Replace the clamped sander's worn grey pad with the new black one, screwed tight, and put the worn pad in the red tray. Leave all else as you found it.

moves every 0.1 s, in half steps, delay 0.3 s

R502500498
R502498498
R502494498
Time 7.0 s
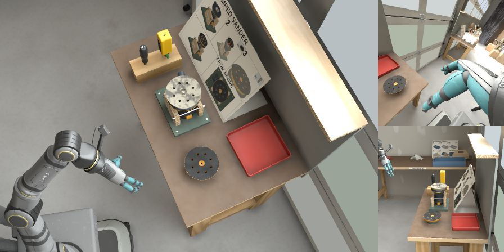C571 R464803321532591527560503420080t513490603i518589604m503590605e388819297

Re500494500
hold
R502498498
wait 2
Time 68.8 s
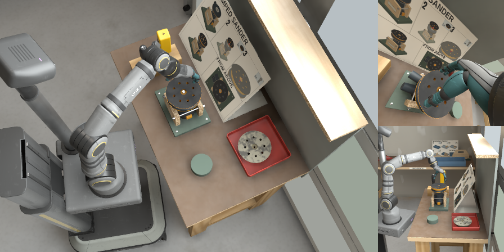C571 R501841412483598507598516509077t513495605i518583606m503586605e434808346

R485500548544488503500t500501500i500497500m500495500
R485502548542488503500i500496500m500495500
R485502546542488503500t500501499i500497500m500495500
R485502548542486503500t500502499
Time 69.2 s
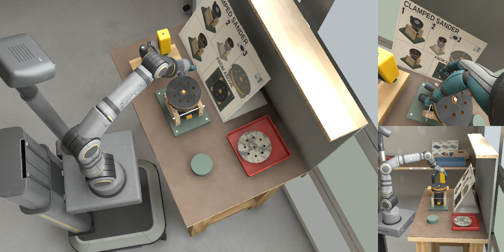C571 R497840421480593530597514520072t513497606i518581605m503584605e429808344

R485504548542486503500t500499500i500501500m500499500
R485504548542488503500t500504501i500497500m500498500
R485502548542488503500t500502500i500499500m500499500
R487500544538490503500t500504500i500499500
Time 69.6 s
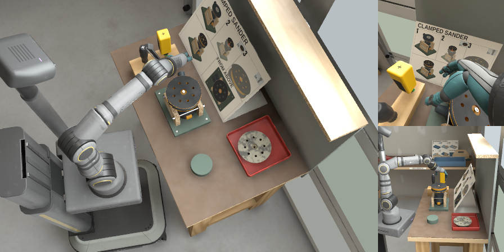C571 R494840431475583550595509531066t513499605i518578606m503578605e425808343

R491500536532492503500t500504500i500499500m500499500
R496500522520496502500t500499500i500501500m500501500
R498500508510498500500
R500500500t500498499
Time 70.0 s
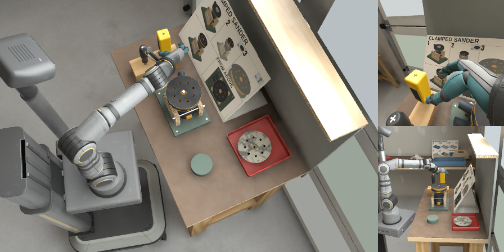C571 R491840440470569566592502539062t513502605i518577606m503577605e426808342

hold
hold
R492510512500508500500
R484522524500514500500
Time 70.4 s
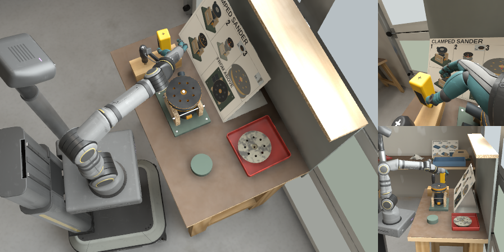C571 R491840442469564570592500540063t513501605i518577606m503578605e426808341

R477532534500516500500
R479534534502512500500
R485532534502508500500
R487530532
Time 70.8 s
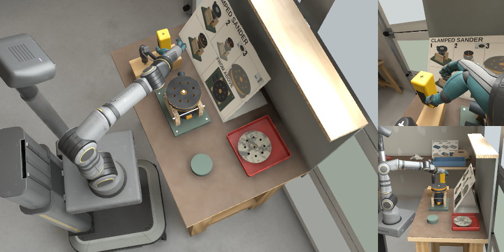C571 R489843444473564572593500536064t513501604i518577606m503578605e426808342

R491528532
R491526530
R496516520
R498508508
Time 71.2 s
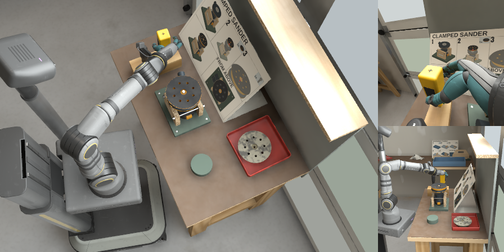C571 R486848450476564573595500531064t513501604i518577606m503578605e427808343

hold
Rt500505500i500499500m500497500
Rt500510500i500493500m500492500
Rt500514500i500489500m500488500
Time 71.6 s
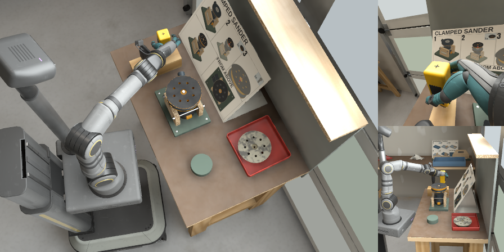C571 R485851454476564573595500531064t513501604i518577606m503578605e430808345

Rt500513500i500489500m500488500
Rt500511500i500489500m500488500
Rt500503501i500488500m500494500
Rt500509499i500494499m500497499
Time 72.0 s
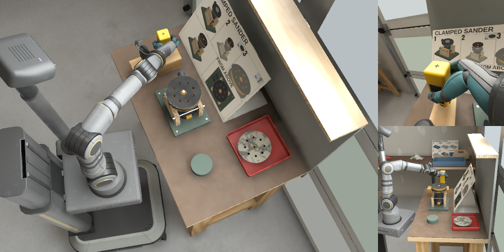C571 R485851454476564573595500531044t513512604i518569606m503568605e430808345

Rt502523494i499488497m500494497
Rt503534489i499483495m500492497
Rt503532489i499482495m500491497
Rt503532489i500477494m501486497
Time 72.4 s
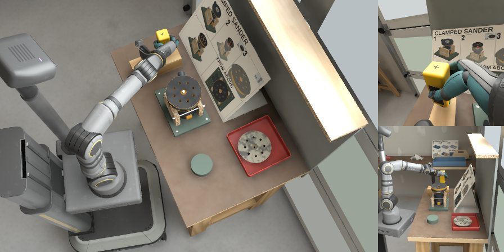C571 R485851454476564573595500531038t513513605i518563606m503564606e430808345

hold
Rm501486496
hold
R502494500
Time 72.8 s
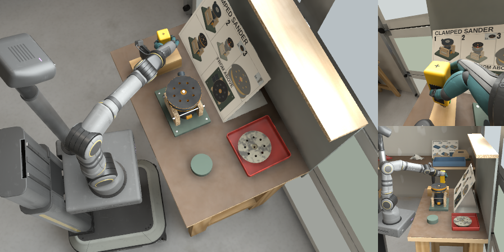C571 R485851454476564573595500531036t513516605i518564606m503565605e430808345

R502470500
R502442500500500500500
R502412498
R502398494
R506390486
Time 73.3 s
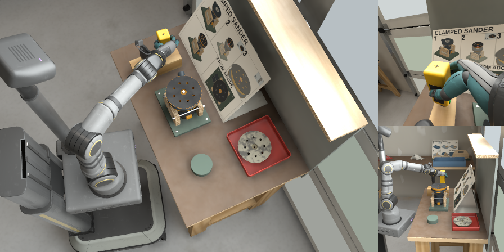C571 R485851454476564573595500531036t513516605i519564606m504564605e430808345

R511390472
R519392452e480502498
R523396434500498500500t504533488i498479494
R530402421
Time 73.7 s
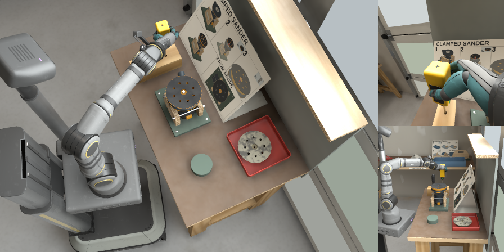C571 R485835453476564573595500531036t513516605i519564606m504564605e428808344

R532410411500496500500
R536420403
R538432397500496500500
R542446391500496500500
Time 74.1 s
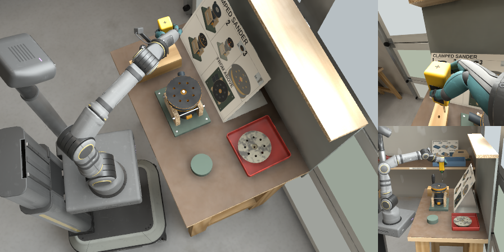C571 R489817444476564573595500532036t512516605i518564606m504564605e424808344

R542458385500496500500
R544474381500496500500
R542488385
R536508407
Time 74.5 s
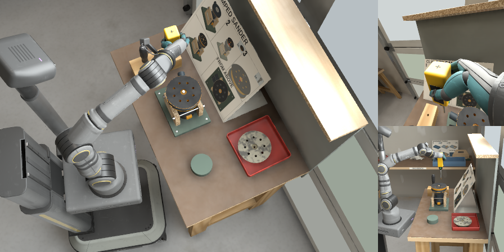C571 R495805427474564572594500534036t512516605i517564606m504564605e423808342

R525522434500498502500
R515522466t505533488m500487496
hold
hold
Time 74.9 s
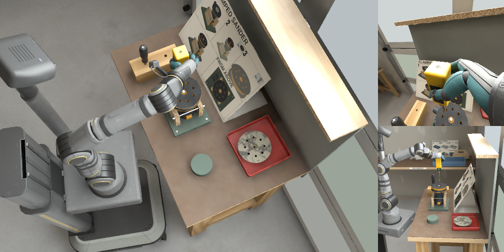C571 R501802408473564572594500535036t512516605i517564606m504564605e423808340

hold
hold
R500510500498500498500
R500520500496500498500
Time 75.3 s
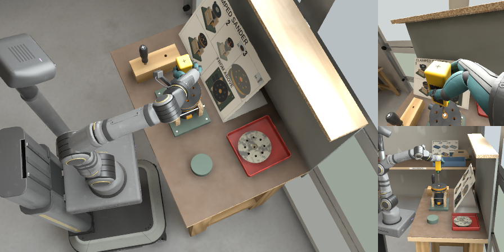C571 R503805404472564572593500536036t513516605i517564606m503564605e423808340

R500524500
R502520500
R502518498
R502516498
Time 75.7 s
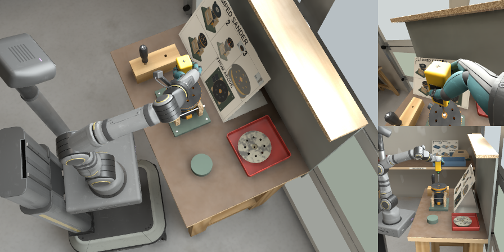C571 R503806404473565571593500536036t513516605i517564606m503564605e422808340

R502516498
hold
hold
Rt500532489i499478494
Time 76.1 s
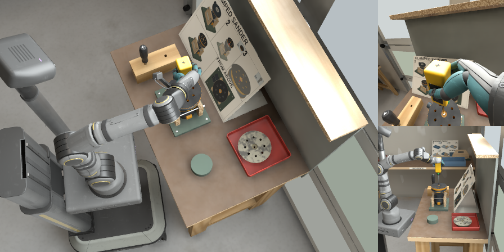C571 R503809404473565571593499536036t515516605i518564606m504564605e421808340

R502514500
hold
Rt499532488
hold
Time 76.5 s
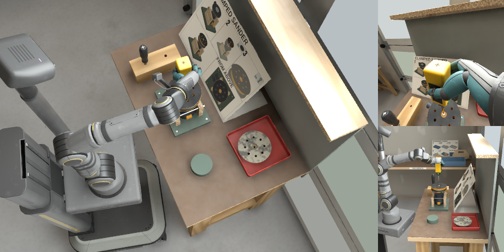C571 R503809404474565571593498536035t516516605i518564606m504564605e421808340

R504514502
hold
hold
R504514500
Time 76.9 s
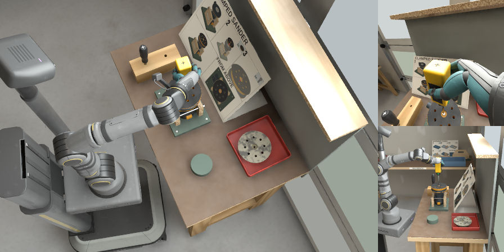C571 R503809404474565571593498536036t516516604i519564605m504564605e421808339

hold
Rt498532489
R502514500
hold
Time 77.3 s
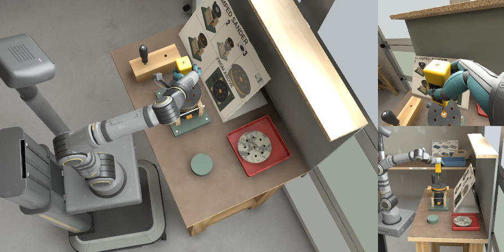C571 R503809404474565571593499536036t516516604i519564605m504564605e421808340

hold
R504514500
hold
R504514500
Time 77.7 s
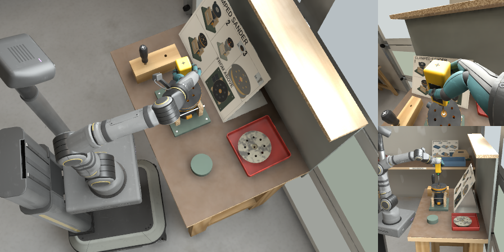C571 R503810404474565571593499536036t515516604i519564605m504564605e421808339

hold
hold
hold
Rt498532489
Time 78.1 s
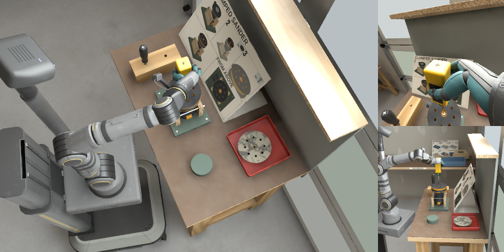C571 R503810404473565571593499536036t515516604i518564605m504564605e421808339

hold
hold
hold
hold
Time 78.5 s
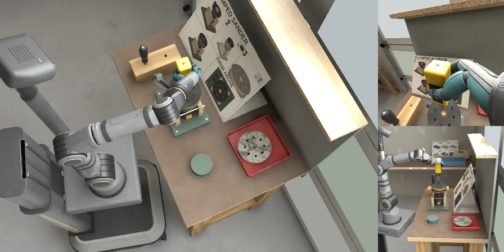C571 R503810404473565571593499536036t515516604i518564605m504564605e421808339

hold
hold
hold
hold
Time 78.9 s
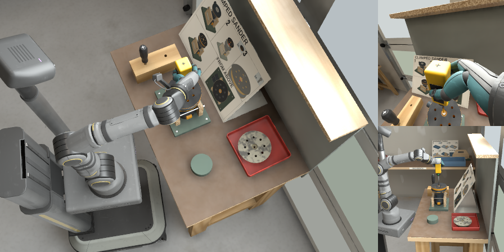C571 R502810404473565571593499536036t512516604i519564606m504565606e421808339

R508508498498496500500
R508502500500488500500t506532489i498479494m499485495
R508486500500486500500
R506470506500490498500
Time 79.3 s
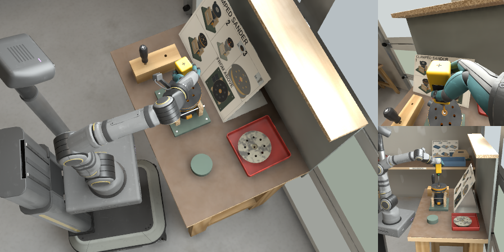C571 R502810404471565570593500538036t509516604i519563606m505566606e422808340

R493452532500496498500
R477444566
R464466597502502500500t507533489
R460490615502504500500
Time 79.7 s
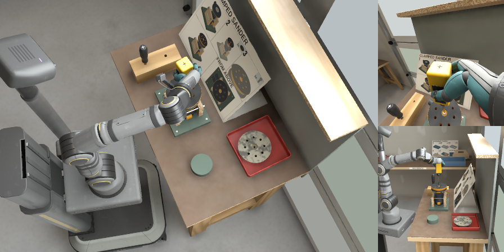C571 R503809404466566567589501545036t509516604i518564605m503565606e426808340

R458518619
R458542615500504500500
R460564609
R464580599500504500500
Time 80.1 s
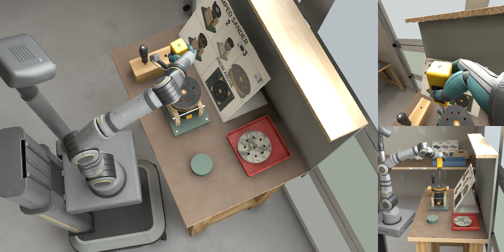C571 R498802419466565568589500545036t511516604i518564605m503565605e428808341

R468592591
R470598583
R475592570
R481578554
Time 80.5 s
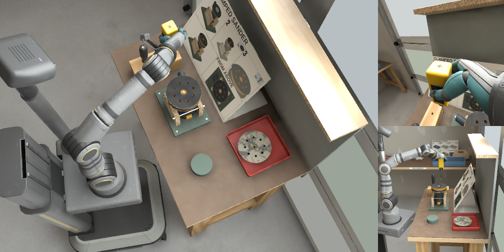C571 R491812438467566568590500543036t512515604i518564605m503564605e429808343

R489548530
hold
R502504500500502500500
hold
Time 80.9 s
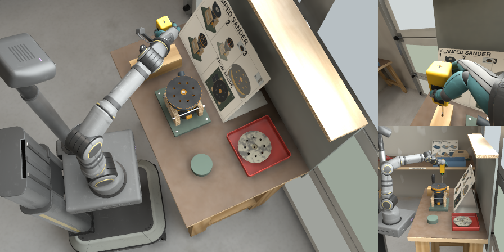C571 R486827452468565568591500543036t512515604i518564605m503564605e431808345

Rt506533488
hold
hold
hold
